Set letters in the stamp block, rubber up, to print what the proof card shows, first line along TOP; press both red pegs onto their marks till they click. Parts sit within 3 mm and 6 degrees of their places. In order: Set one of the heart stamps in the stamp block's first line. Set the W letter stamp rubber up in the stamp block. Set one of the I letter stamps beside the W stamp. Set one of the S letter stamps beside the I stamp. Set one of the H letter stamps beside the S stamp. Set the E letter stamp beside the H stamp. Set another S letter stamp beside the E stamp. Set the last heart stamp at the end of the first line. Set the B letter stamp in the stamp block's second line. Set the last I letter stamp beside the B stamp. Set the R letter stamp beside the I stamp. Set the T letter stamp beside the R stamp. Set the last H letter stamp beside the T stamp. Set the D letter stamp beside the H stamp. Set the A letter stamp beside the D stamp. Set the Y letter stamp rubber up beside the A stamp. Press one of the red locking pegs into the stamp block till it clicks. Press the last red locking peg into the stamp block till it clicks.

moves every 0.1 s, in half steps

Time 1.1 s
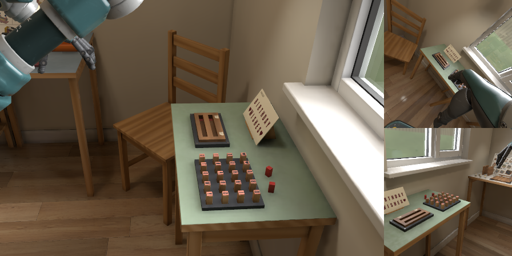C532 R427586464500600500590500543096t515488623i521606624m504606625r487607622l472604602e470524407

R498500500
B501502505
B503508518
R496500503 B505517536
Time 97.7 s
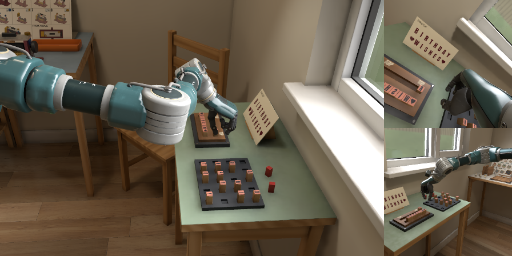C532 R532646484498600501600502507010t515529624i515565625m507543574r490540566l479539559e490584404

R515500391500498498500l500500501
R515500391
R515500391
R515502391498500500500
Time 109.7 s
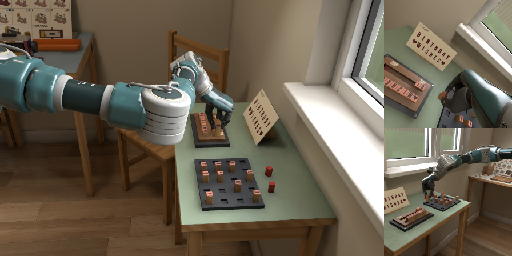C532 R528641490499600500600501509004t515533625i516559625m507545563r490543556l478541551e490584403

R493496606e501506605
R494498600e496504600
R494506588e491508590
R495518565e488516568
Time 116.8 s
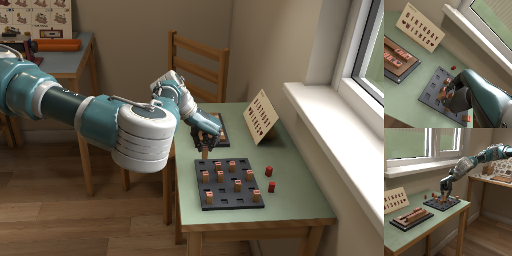C532 R518643463500600500600500508003t515534624i516560625m507544568r491540560l479540555e485580378

R514476599m500500497r499500497l500501498
R516488611
R516494613m500500497r500501498l500501498
R516496613
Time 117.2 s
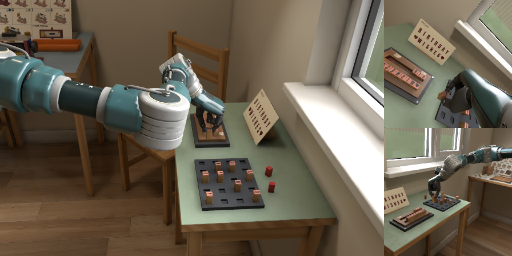C532 R522641485499600499600501509003t515534624i516560625m507544565r490540558l478541552e490583398

R516496613e508508610
R516498613m500501498r499501499l500501499e502502609
R515498607
R514504597
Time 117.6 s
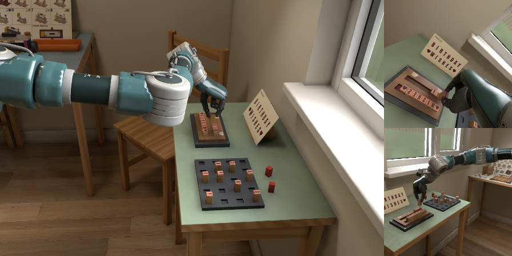C532 R525641508499600499600501509004t515534624i516560625m507545563r490541557l478542551e490584421

R511514575r500502499
R507532546
R503540518
R500536502
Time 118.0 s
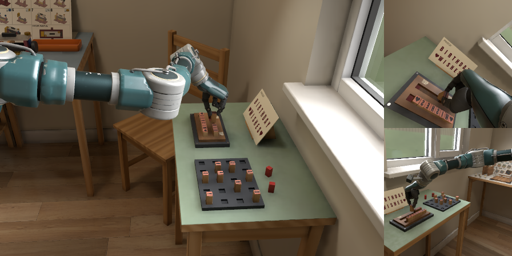C532 R527647516499600499600501509004t515534624i516560625m507545563r490543556l478542551e487588432

R499524494
R497512496
hold
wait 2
R496500499500502500500
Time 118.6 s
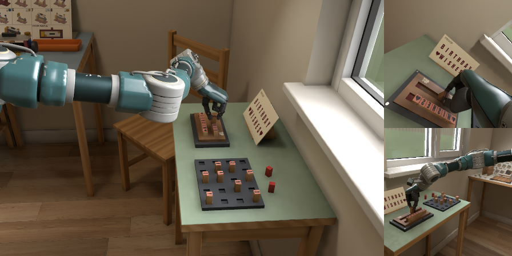C532 R527650516500600500600500509004t515534624i516560625m507545563r490543556l478542551e487589432

R496502499500504498500
R496504501500506498500
R496506501
R498508500
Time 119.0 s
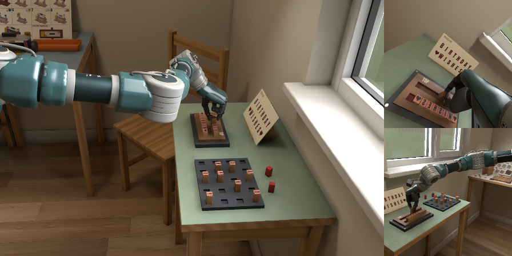C532 R527651516500600500600500505004t515534624i516560625m507545563r490543556l478542551e486590433

R498508500
R498508498
R497508496
R497508492
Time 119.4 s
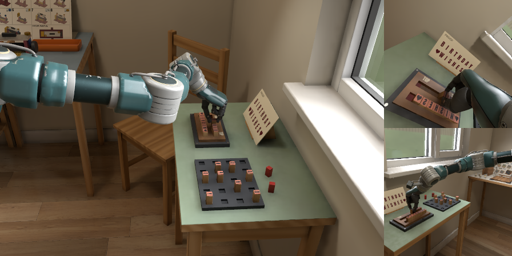C532 R527653515500600500600500505004t515534624i516560625m507545563r490543556l478542551e486591433

R497508492
R497508492
R497508496
R498506498
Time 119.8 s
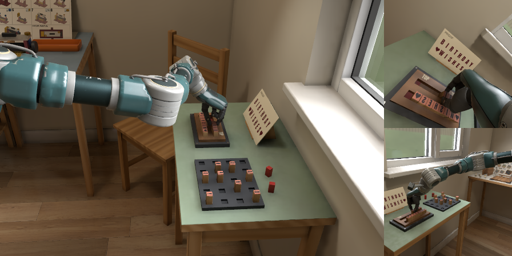C532 R527655514500600500600500505004t515534624i516560625m507545563r490543556l478542551e486592432

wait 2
Rt501505499i500495499
Rt500501500i500499500
Rt500499500i500501500
Rt500499500i500501500
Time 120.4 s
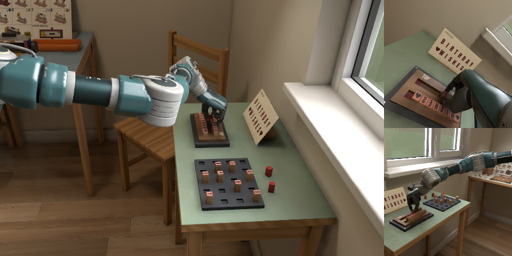C532 R527655514500600500600500505005t515532625i516561626m507545563r490543556l478542551e486592432

Rt500498500i500502500
Rt500497500i500503500
hold
Rm500500502r500499502l500499501
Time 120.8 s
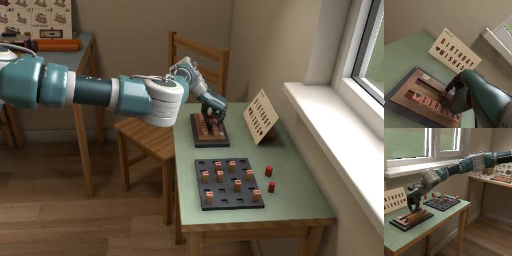C532 R527656514500600500600500505010t515530625i516564626m507545563r490543556l478542551e486592432

hold
Rt500499500l500499501
R498490498m500500502r500500502l500500501
R498476498l500500502e504484499
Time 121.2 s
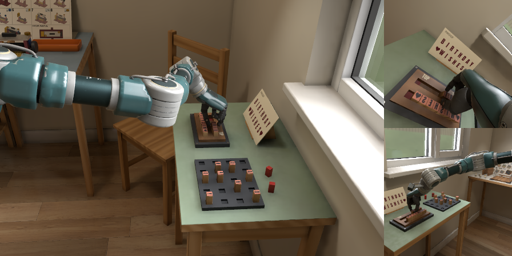C532 R527655514500600500600500505010t515529625i516565626m507544565r490542558l478541553e486592432

R499460490m500501503r500498503
R502452471i499500500m500501504r500499504l501498503
R506460445m500499506r500499505l501498503
R512476417500498500500r500500504l500500503
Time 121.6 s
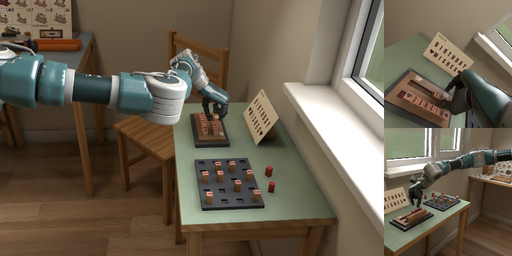C532 R528647509501600500600499505011t515529625i515565626m507545570r490541563l478539556e489588425

R516492399m499499504l500500502
R517500391r500500502e505488396
R514500389m500500502l501499502e499484397
R515498391500498500500e493482398
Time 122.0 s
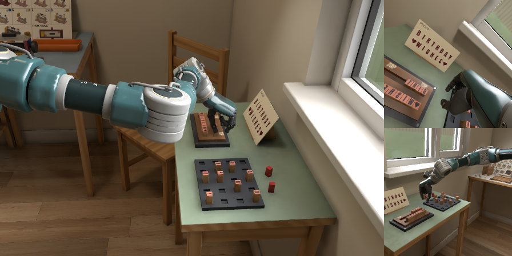C532 R532646487501600500600499506011t515529625i515565626m506543573r490540566l478539558e490585405

R515500391m500500501
R517500391500498502500
R516500389
R516500389
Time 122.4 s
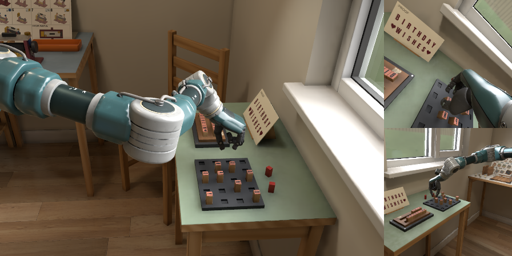C532 R536647465500600500600500508010t515529625i515565626m506543574r490540566l479539559e487582384

R515500391
R515502395500498500500
R513512407
R508528432
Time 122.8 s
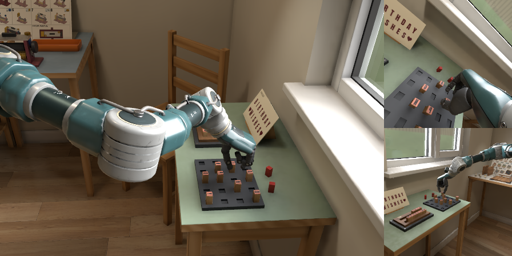C532 R539648443500600500600500508010t515529625i515565626m506543574r490540566l479539559e480578368

R504540461
R500540486
R497530496
R496514501
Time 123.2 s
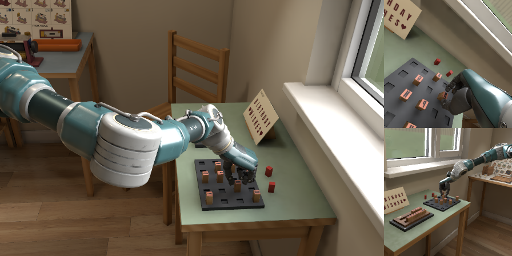C532 R540655438500600500600500509010t515529625i515565626m506543574r490540566l479539559e479578367

hold
hold
Rt500506500i501494500
hold
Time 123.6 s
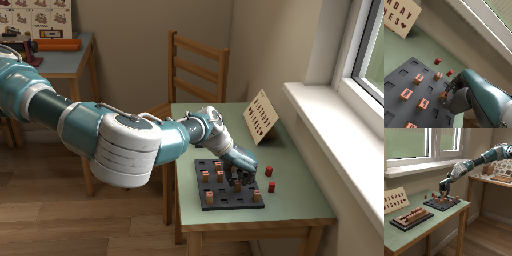C532 R540656438500600500600500509006t515531625i515562626m506543574r490540566l479539559e479579367

Rt500506500i501493500
Rt500502499i500497499
Rt501506498i501493498m500500499r500500499l500500499
Rt501510497i501490497m500500497r500500497l501500497
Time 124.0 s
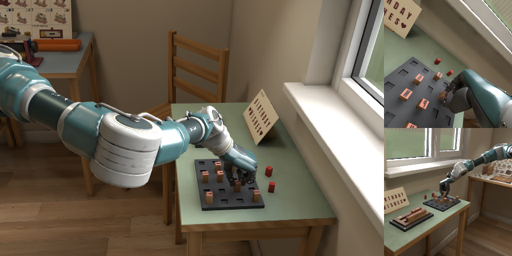C532 R540656438500600500600500508004t515533625i516560626m506544574r490540566l479539559e479579367

R498492500
R498476500t501510497m500500497r500500497l501501497
R497454505m500500497r500500497l501500498
R496434515m500500497r500500497l500500498
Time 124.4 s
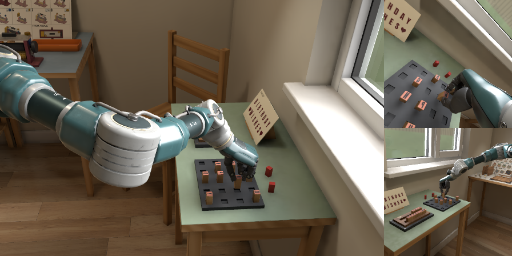C532 R540650439500600500600500509003t515533624i516559626m506544570r490540562l479539555e479578366

R493434537i502490497m500500497r500500497l500500498
R488450568e524500539
R481472596m500500497r500501497l500501498
R481486610498500500500
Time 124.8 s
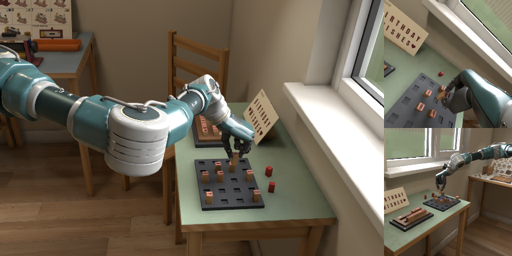C532 R538641454500600500600500509003t515533624i516559626m506544567r490541558l479540553e483577373

R480496614m500500497r500501498l500501498
R480498614
R480496612m500501498r499501499l500501499
R478496612e520514600
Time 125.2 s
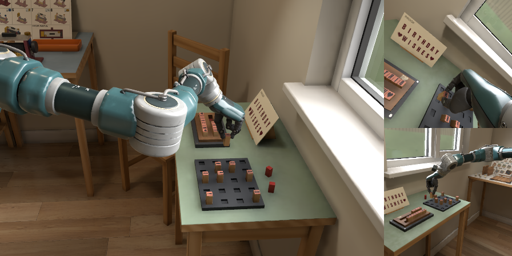C532 R534641477499600500600501508004t515533624i516559626m506545564r490542557l478541551e489582392

R478498614e515510603
R480498614m500500499r500501499e509508608
R480498614e502510609
R480496612e496506610
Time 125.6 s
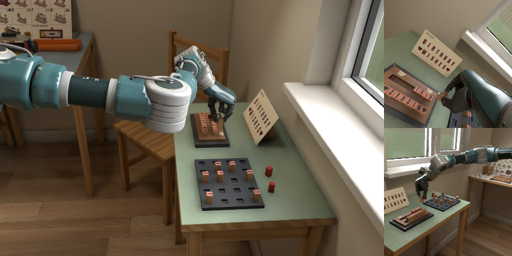C532 R530641500499600499600501508004t515533624i516559626m506545563r490543556l478541551e491584414

R479498608
R482502598
R483514579
R487530550
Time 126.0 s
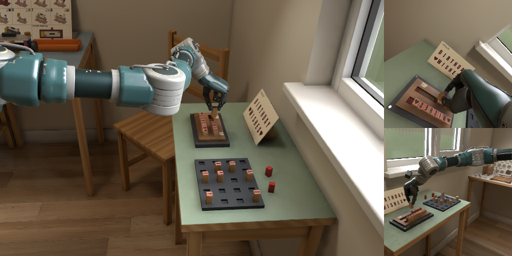C532 R527643519499600499600501509004t515533624i516559626m506545563r490543556l478541551e487585433

R493540521
R496536501
R497526494
hold
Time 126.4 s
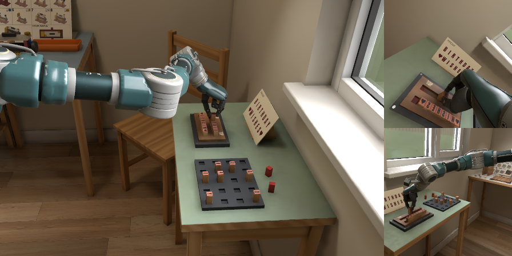C532 R527650519499600500600501509004t515533624i516559626m506545563r490543556l478541551e486589436

hold
hold
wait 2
R496500499501504496500
R496504499503508490500
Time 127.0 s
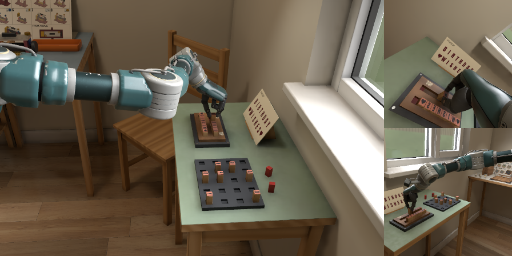C532 R527650519501600500600499507004t515533624i516559626m506545563r490543556l478541551e486590436

R496508499
R496508501
R498508500500502498500
R498510500
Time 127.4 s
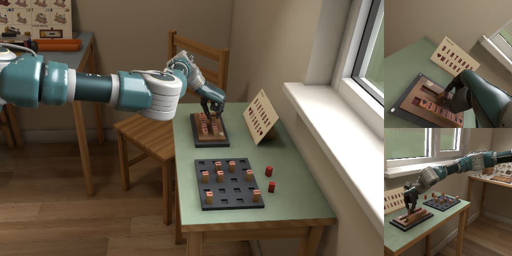C532 R527652519505600501600495504004t515533624i516559626m506545563r490543556l478541551e485591437

R497510496500500500500t502509498i501490496
R497508494
R497506492
R499506494
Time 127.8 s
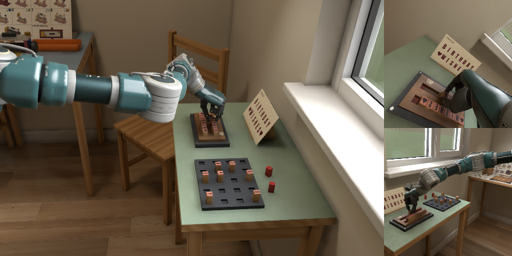C532 R527654518504600501600496505004t515533625i516559625m506545563r490543556l478541551e485592436

R499508494
R497508496
hold
R498502500
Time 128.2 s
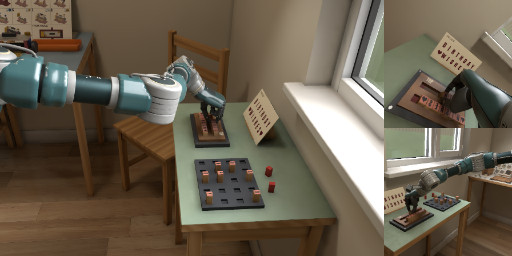C532 R527655518504600501600496505004t515533625i516559625m506545563r490543556l478541551e485593435

hold
hold
hold
Rt501505499i501495499
Rt500501500i500499500
